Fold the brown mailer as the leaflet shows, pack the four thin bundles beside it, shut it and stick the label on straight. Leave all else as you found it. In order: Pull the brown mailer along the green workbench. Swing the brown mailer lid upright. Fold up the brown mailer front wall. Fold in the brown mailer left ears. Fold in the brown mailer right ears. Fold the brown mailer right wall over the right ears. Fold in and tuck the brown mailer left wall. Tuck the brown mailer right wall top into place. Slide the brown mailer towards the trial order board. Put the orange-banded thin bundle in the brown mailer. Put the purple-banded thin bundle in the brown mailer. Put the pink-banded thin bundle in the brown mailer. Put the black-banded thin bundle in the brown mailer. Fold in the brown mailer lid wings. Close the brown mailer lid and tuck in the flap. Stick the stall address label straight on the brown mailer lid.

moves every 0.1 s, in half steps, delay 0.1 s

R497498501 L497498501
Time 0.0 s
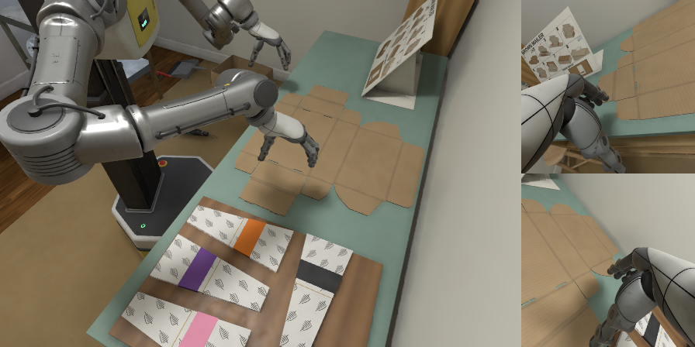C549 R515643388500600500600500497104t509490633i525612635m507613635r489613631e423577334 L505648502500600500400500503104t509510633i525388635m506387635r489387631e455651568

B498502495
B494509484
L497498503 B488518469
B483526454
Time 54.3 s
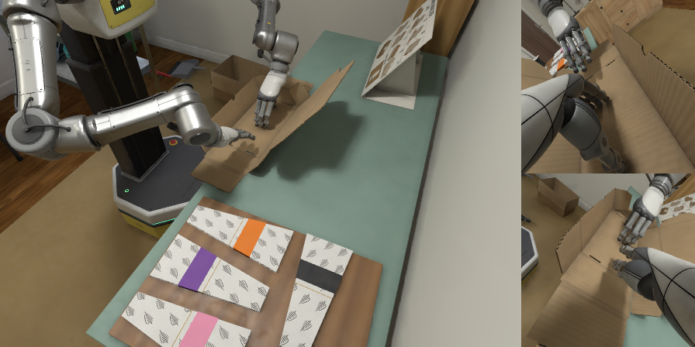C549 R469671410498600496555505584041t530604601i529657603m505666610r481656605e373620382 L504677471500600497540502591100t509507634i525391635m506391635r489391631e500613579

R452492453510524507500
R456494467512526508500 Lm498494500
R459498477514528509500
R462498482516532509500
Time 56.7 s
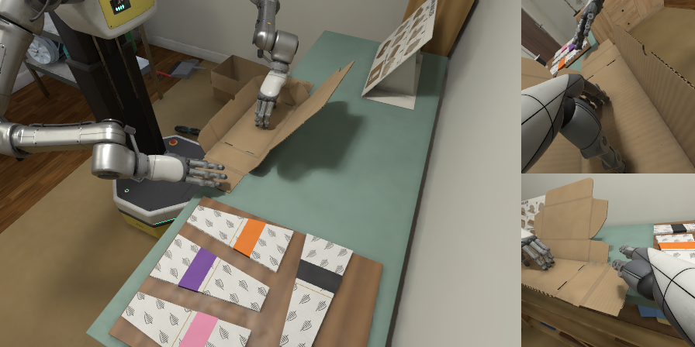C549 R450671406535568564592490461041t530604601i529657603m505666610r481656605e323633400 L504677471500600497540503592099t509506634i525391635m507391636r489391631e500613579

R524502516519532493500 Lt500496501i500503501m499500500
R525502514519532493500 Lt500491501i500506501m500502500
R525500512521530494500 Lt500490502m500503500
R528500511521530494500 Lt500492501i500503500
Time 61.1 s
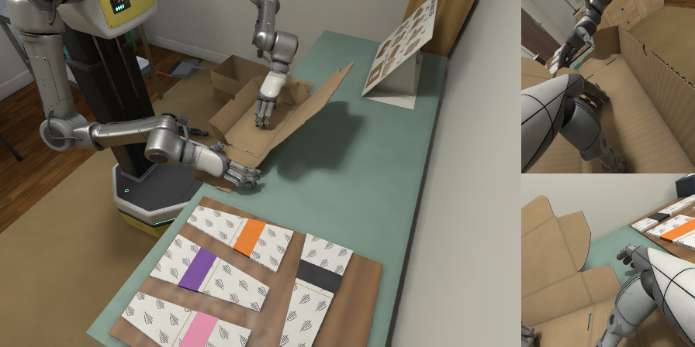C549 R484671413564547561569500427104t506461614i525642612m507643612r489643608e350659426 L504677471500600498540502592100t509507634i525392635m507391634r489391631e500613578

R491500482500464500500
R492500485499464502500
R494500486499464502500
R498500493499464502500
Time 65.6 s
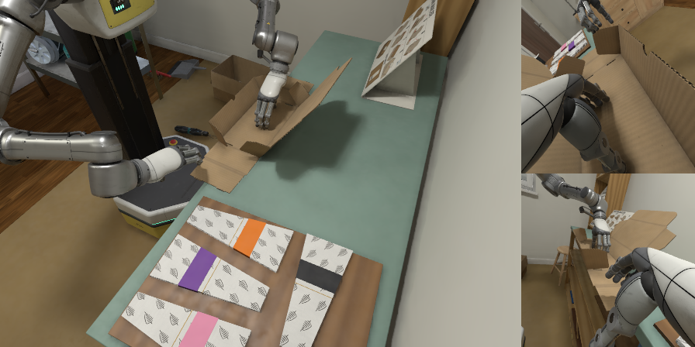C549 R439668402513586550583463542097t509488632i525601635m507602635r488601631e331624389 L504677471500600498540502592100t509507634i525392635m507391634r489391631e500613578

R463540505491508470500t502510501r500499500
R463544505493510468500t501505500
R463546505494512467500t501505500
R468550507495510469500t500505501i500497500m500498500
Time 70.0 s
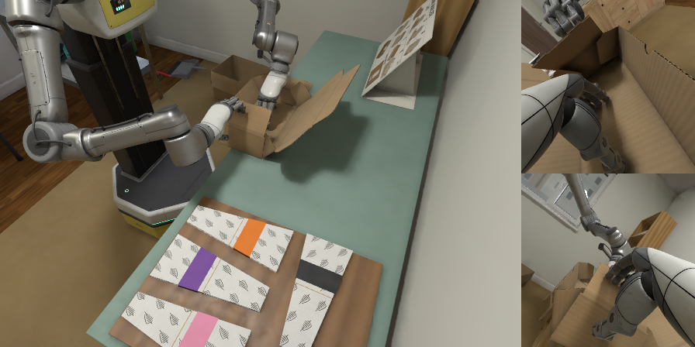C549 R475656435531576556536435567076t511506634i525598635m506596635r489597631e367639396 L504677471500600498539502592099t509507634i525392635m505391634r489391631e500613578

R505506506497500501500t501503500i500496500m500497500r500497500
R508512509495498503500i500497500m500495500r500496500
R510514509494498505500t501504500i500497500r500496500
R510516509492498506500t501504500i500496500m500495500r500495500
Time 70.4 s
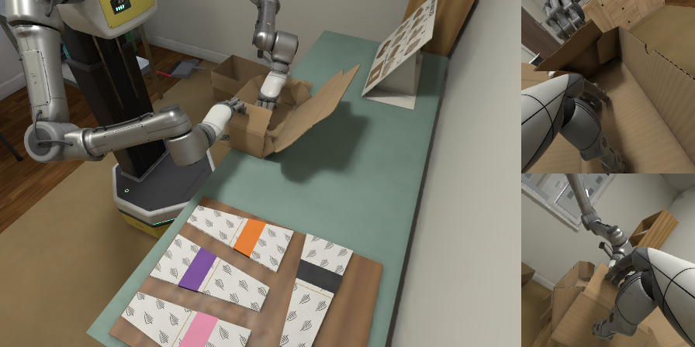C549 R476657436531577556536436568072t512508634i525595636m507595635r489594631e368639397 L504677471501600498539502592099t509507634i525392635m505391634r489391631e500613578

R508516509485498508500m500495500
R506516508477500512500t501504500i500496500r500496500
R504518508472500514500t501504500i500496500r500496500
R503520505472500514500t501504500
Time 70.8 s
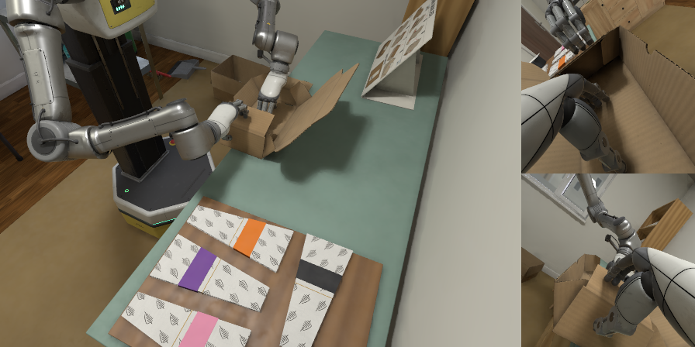C549 R477661437525584548539446574066t512512634i525592636m507595635r489589631e371637395 L504677471501600498539502592099t509507634i525392635m505391634r489391631e500613578

R501516503482500509500t501503500m500493500
R498510499491500503500i500496500m499489500
Rm499500500
Rt500501500
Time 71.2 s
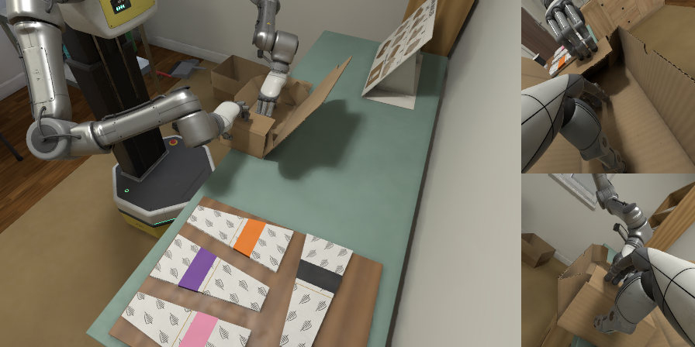C549 R478662438520590538541457580063t513516634i525593636m507596636r489586631e374634393 L504677471501600498539502592099t509506634i525392635m505390634r489391631e500613578

Rt500499500i500501500r500504500
Rt500510499i500494500m500496500r500503500
Rt502525495i499484499m500490499
R500506500t504539488i499474497m500485498
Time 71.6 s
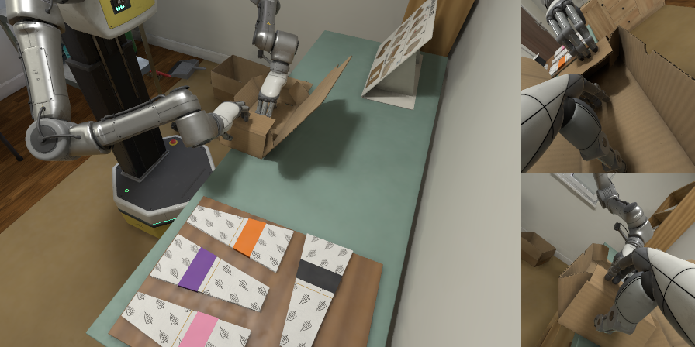C549 R478663437520590537541457580064t513517634i525595635m507599635r489589631e373634393 L504677471501600498539502592099t509506634i525392635m505390634r489391631e500613578

Rt503535487i498471496m500482498r500498500
Rt496478504i500494500m500493501r500496500
Rt493463508m500500502
Rt493460507i501508501
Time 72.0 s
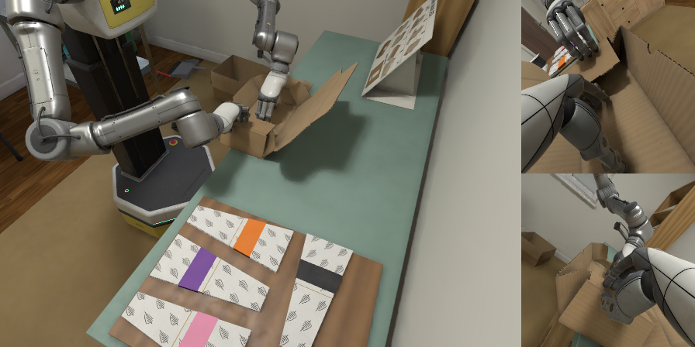C549 R477663437520591537542458580017t519548627i524579634m507583634r489588631e373634393 L504677471501600498539502592099t509507634i525392635m505390634r489391631e500613578

R499504502499500502500t498487501i501505501 L495514509
Rt500501500 L495504509
R499502502t501505500i500499500 L496494507
L496484505
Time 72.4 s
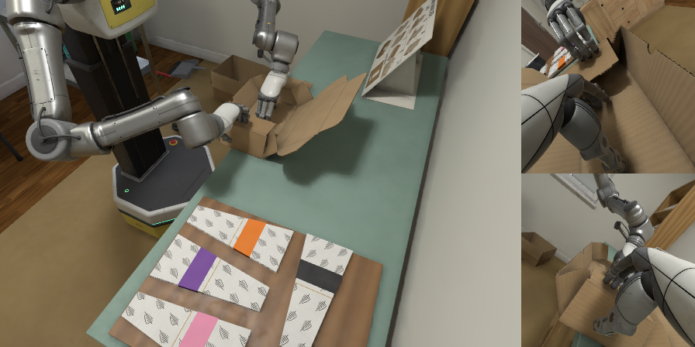C549 R478663437520591537542458580058t512513634i525587636m507586635r489586631e373634393 L504677471500600498539501592099t509506634i525392635m505390635r489391631e500613579

Rm499498500 L499458504
Rt500501500 L501430504500498500500t500501499
L502416507500496500500
L502416507502494501500t500501500m500499500
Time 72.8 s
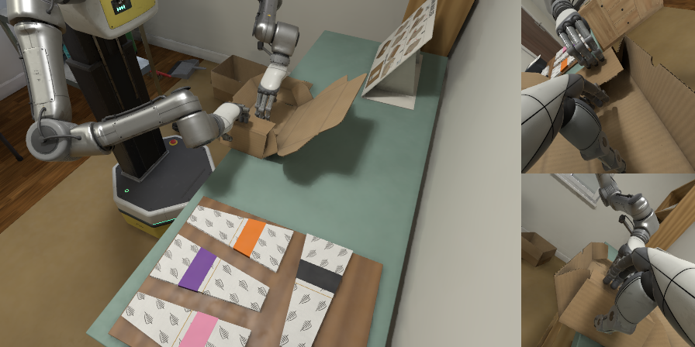C549 R478663437519591537542458581054t513516634i525586636m506586635r489586631e373634393 L504668472500600500539500592098t509505634i525392635m507392636r489391631e502608580

Rm500498500 L503428509502490501500t499504500i500496500m500496500r500496500
L506442514500484500500t499507498i500493498m500493498r500493499e509468519
L507460519499476502500t499509496i500491496m500490496r500490497
Rm500497500 L508474521499470502500t499508495i500492495m500491495r500491496
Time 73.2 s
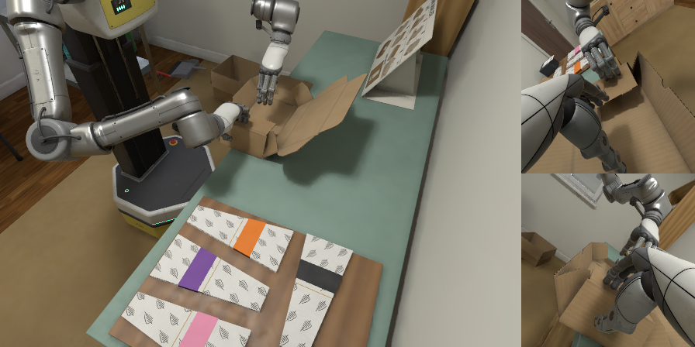C549 R478663437519591537542458581053t513516634i525585636m506586635r489586631e373634393 L505652474500600500531500595104t509510633i525387635m507388635r489387631e505600584

L507484523500466500500i500492495
L507488523500464500500
L509492524500464500500r500499499
L510492522500464500500
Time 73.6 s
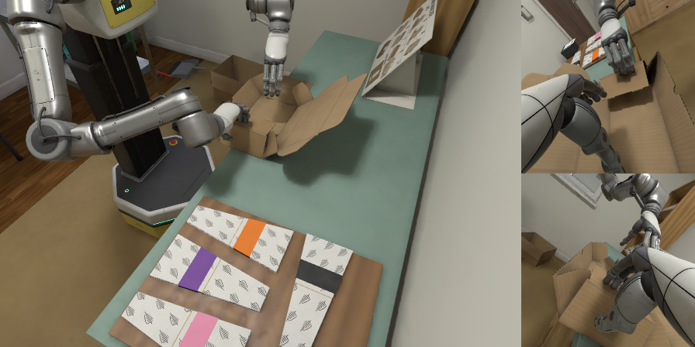C549 R478663437519591537542458581053t513516634i525585636m506586635r489586631e373634393 L507648478500600500510500600104t508518628i525380631m507379631r489379627e503600591

L509492519500464500500
L509494518500462500500t500501499i500499500m500499500
L507496517500462500500t499505498i500496497m500496497r500496497
L505500518499464502500t499509497i500493495m500492494r500493495
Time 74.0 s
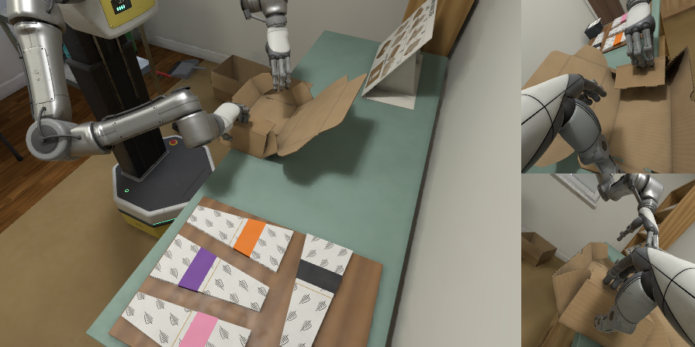C549 R478663437520591537542458581053t513516634i525585636m506586635r489586631e373634393 L510646483499600500478500597104t508518628i525379630m507379631r489378626e500604596

Rm500497500 L505504518498466506500t499511496i500490492m500490492r500492494
L502508520498466506500t499510493i500489491m500489491r500492493
L502510520500464506500t499509493i500491493m500491493r500492493
Rm500496499 L505510516499464508500r500493494
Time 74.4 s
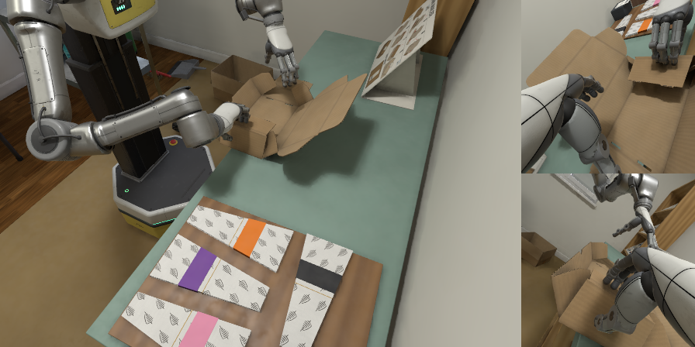C549 R478663437520591537542458581053t513516634i525585636m506586635r489586631e373634393 L511647487496600498452500588104t506529624i525369622m507368622r489369620e497609598

L506510514498464508500t500502497
L505510516498464506500
L507510517498464506500
L508508513498466506500
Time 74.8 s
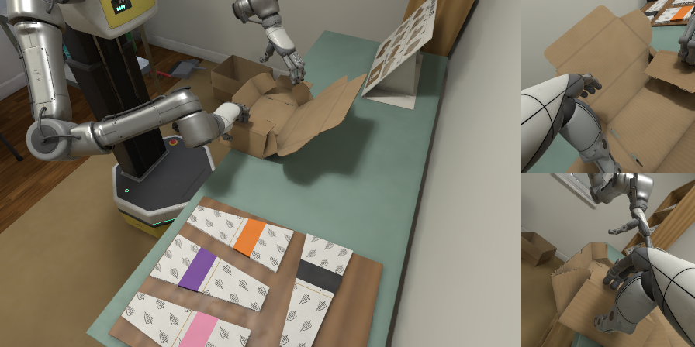C549 R478663437520591537542458581053t513516634i525585635m507585635r489586631e373634393 L513649490491599494429498571104t506535618i525364618m507363618r489363614e494615599

L509508511500466506500
Rm500496500 L511508512499464508500
L513508512498464508500
L513508512498464506500e495514490
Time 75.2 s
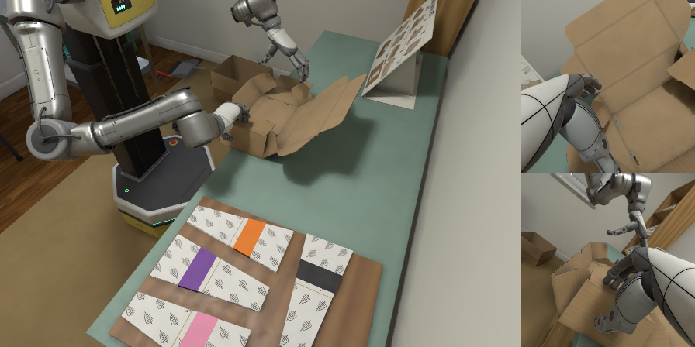C549 R478663437520591537542458581053t513516634i525585635m507585635r489586631e373634393 L515651493487599490413494549104t506535618i525364618m507363618r489363614e491620597

L510506509499474504500
hold
L499500502
hold
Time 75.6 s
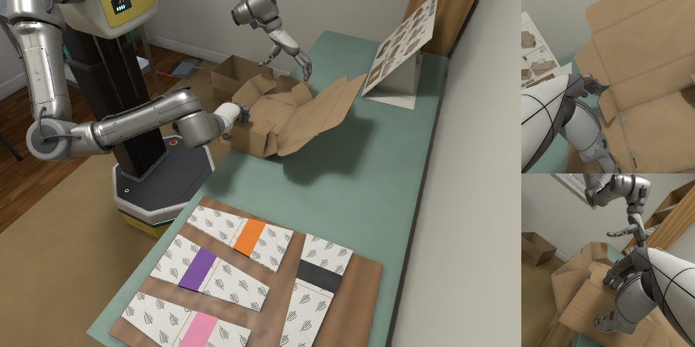C549 R478663437520591537542458581053t513516634i525585635m507585635r489586631e373634393 L517653494486598486406491532104t506535618i525364618m507363618r489363614e490622596

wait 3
L497498501
L497498503
hold
hold
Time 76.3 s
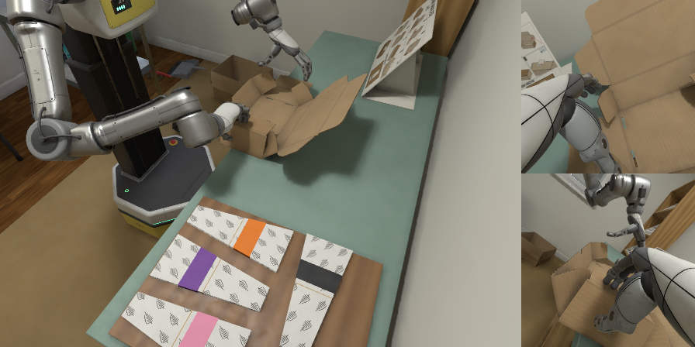C549 R478663437520591537542458581053t513516634i525585635m507585635r489586631e373634393 L517653495486598486406491532104t506535618i525364618m507363618r489363614e490622597

L497498497i500501500m500501500
L490500486506502495500t500496504i500505504m500505504r500504503
L483500476509504492500t500494507i500508507m500508507r500507506
L481500469509506490500t501489508i500510509m500510509r500510509
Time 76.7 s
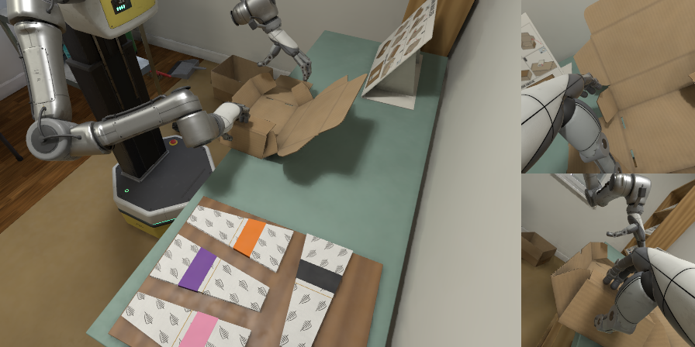C549 R478663437520591537542458581053t513516634i525585635m507585635r489586631e373634393 L516653494487598488406492533104t506534618i525365619m507364619r489363614e491623595

L481502469510508488500t501488506i500511508m500511508r500511509
L482504469510508488500t501489504i500511507m500511507r500511508
L482506471507506490500i500511507m500511507r500511507
L484510476507506492500i500511506m500511506r500511506
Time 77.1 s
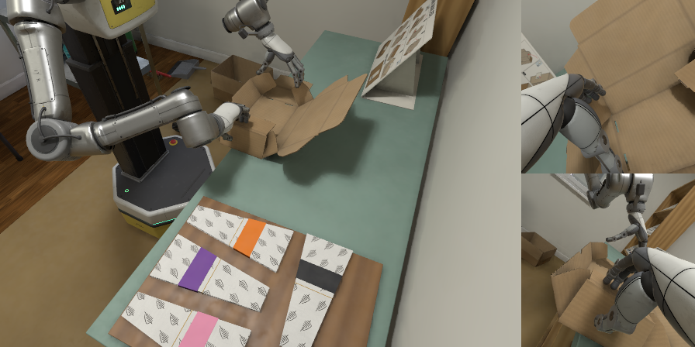C549 R478663437520591537542458581053t513516634i525585635m507585635r489586631e373634393 L513654487495600495407497537104t508521627i525378629m507377630r489376625e492623586

L486516479506506494500t500499500m500511504r500511504
L488526484503506497500t500497501i500507502m500505501r500506502
L492534491501506498500t501494504m500504500r500504500
L494540494500506500500t501491504i500502500e493510502
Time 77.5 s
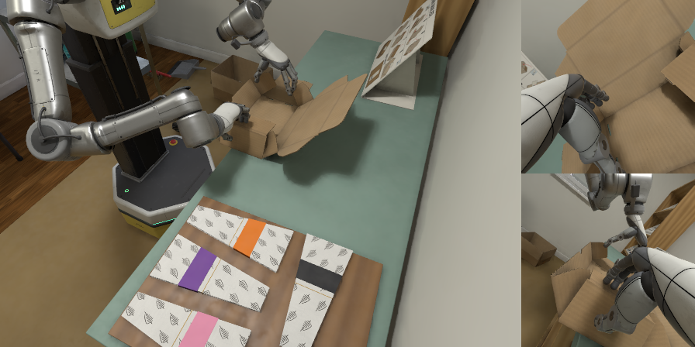C549 R478663437520591537542458581053t513516634i525585635m507585635r489586631e373634393 L510657483499600500409500541104t508517629i525388635m507389635r489388631e492625580

Rm500495500 L495542496500506500500t501495502r500501500e492510504
L497542495500506500500t501495501e491512503
L495540494498504499500t500496501i500501500e489514503
L496534499498502499500t500498501i500500501
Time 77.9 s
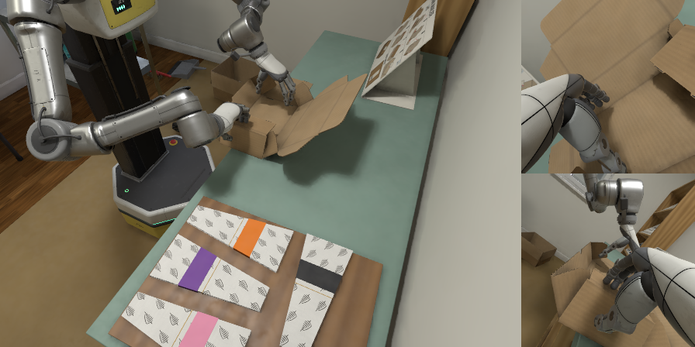C549 R478663437520591537542458580053t513516634i525585635m507585636r489586631e373634393 L509667481500600501411499545101t509509633i525391635m507392635r489390631e490628581

L497530501
L499526502
Rm499495499 L499526502i500501500
L497526501
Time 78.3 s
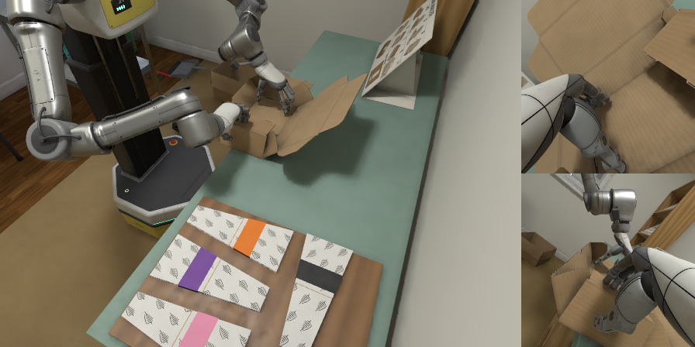C549 R478663437520591537542458580053t513516634i525585635m507585636r489586631e373634393 L509674480500600500411500546099t509507634i525392636m507392635r489390631e488631581

R498500499500500500500t500499500i500501500m500497499r500501500 L497524501i500499499
R496492492508500496500t499495500i500505500m500502499r500505500 L497520501i500497498m500499501
R494484486515500492500t500499500i500501500m500499499r500501500 Li500496498
R491480481518500491500t499496500i500504500m500503500r500504500 Lt500497501i500495499m500500502
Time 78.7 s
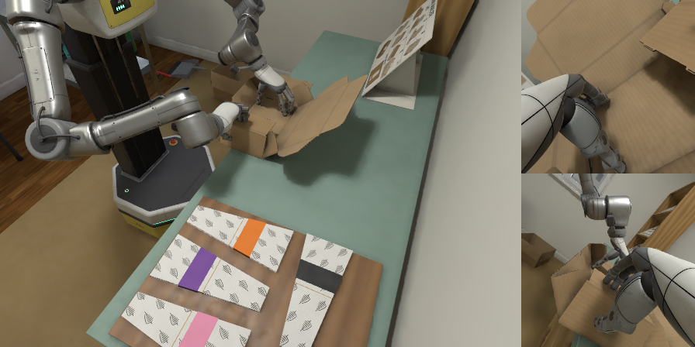C549 R477662437521590539541455580055t513515634i525587636m506585635r489587631e373635393 L509677480502600499411502546098t509507634i524395637m506392634r489390631e486632581

R491478481517500493500t499494500i500505500m500507500r500505500 Lt500492502i500498500m500502502
R491476481514500494500t499492500i500508500m500512500r500508500 Lt500486502i500501500m501503501
R491476482514500494500i500507500 Lt500483503i500505501m501504501
R490478480512500495500i500505500m500504501 Lt500477503i500507502m501506501
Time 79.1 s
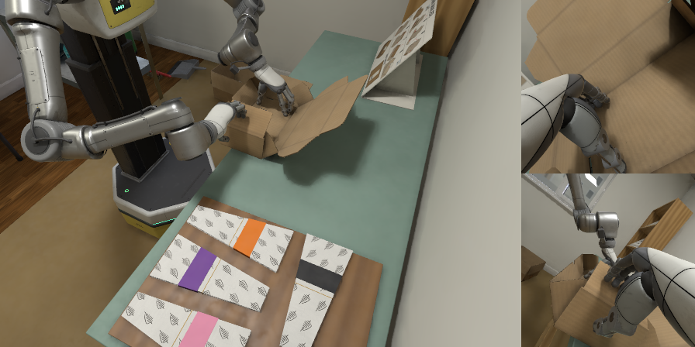C549 R475657433527582550538443573068t512509634i525593636m506593635r489594631e369636393 L509677480502600499411502546097t509507634i524394637m506393634r489390631e486632581

R490480480508500496500i500503500 Lt500480503i500504501m501505501
R490480480507500498500 Lt500484502i500502500
R490480480507500498500i500499500e493490489 Lt500487502i500501500m501504501
Lt500489501m501503501
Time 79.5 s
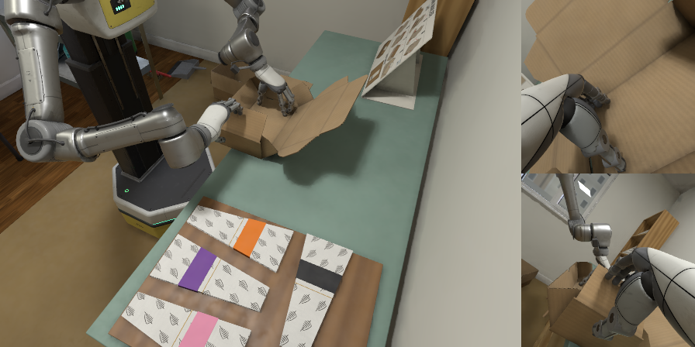C549 R473652428530578556536437569075t511506634i525598636m506597636r489597631e367636393 L509677480501600500411501546093t510504635i524395637m506393634r489390631e487632581

R499496497 Lt500491501i501500500
Ri500499500 Lt500494501i500499500m501502501
Lt500496501i500498500m501501502
Lt500497500i500498499m500500501
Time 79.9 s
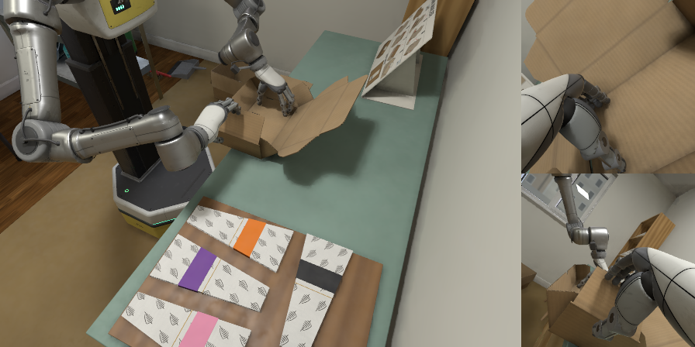C549 R472651427530576557536436568075t511506634i525596636m506597636r489597631e366634392 L509677480501600500411501546095t510504634i524394637m506393634r489390631e487632581

Lt500498500i500497499
Lt500496500i500498499
Lt500496501i501497499
Lt500497501i501496499
Lt500498501i501495499
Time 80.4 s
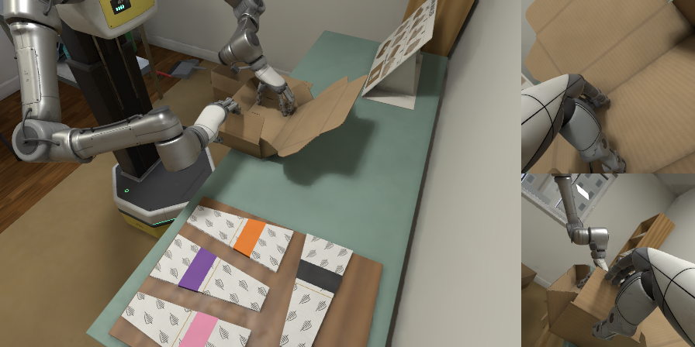C549 R472651427530576557536436568075t511506634i525596636m506597636r489597631e366634392 L509677480501600500411501546094t510505634i524396637m506393634r489390631e487632581

Lt500499500m501499501
hold
Lt500497500m501500501
Lt500498501
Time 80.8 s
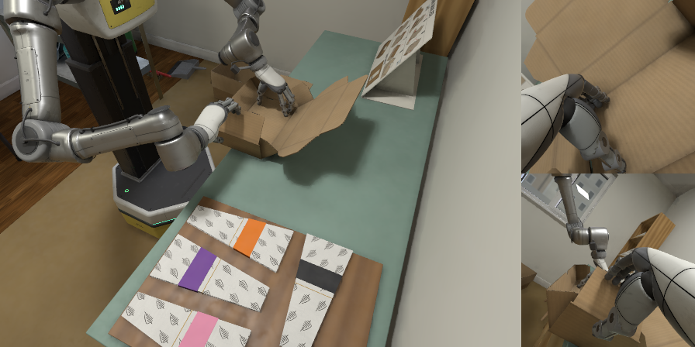C549 R472651427530576557536436568075t511506634i525596636m506597636r489597631e366634392 L509677480501600500411501546096t510505634i525392636m506393634r489390631e487632581

Rm501499499 L496514505t500499500m501499501
L496504505i500499500
L497492503t500498500
R499498504 L499482504i500501500m500501501
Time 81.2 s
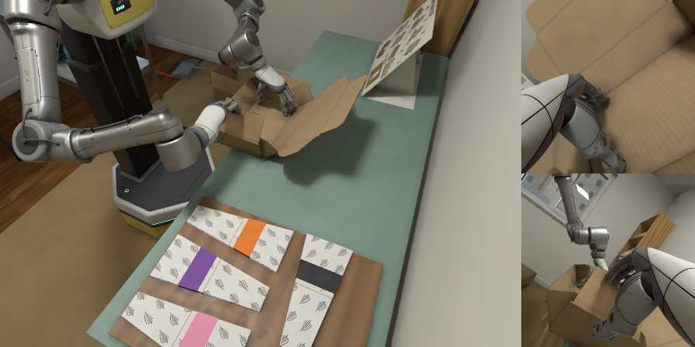C549 R472651427530576557536436568074t511506634i525596636m507596635r489597631e366635392 L509677480501600500411501546096t510504634i525391636m506392635r489390631e487632581

L501466504t499502500i500497499m500497499r500497499e515480500
L501448509500498500500t497518494i500479490m500485492r500486493e519474500
L504438514500496500500t496530486i500468480m500470482r500471481e518476502
L506438514499494502500t497531483i500472480m500472481r500471479e518478502
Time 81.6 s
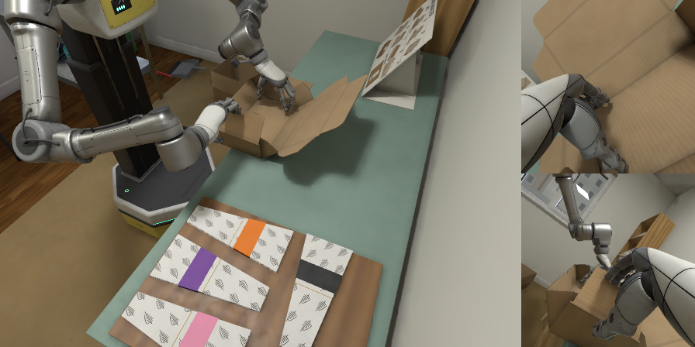C549 R472651427530577557536436568074t511506634i525596636m507596635r489597631e366634392 L509670481500600500411500545104t509508633i525388635m506388633r489386630e489629582

L509444519499494504500i500484485e517478507
L513450525496492507500t499514490i500492490m500492492e512478516
L518460531491490510500i500496495r500498498
L525474539488488513500m500498498
